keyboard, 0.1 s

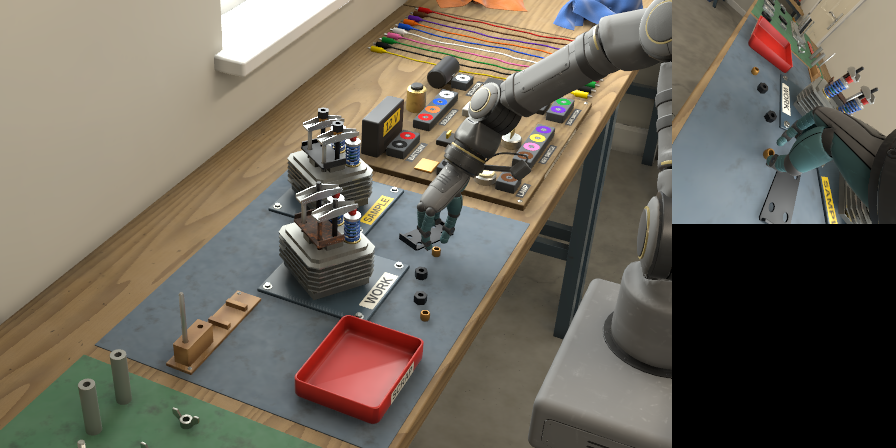R 167 859 1256, 0 100 0, -82 0 -57, 10, tips 13 24 105, 13 55 106, 6 38 53. Base. Camera 887, 1 55 83, 100 -2 0

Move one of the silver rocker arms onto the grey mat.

> r1 z5
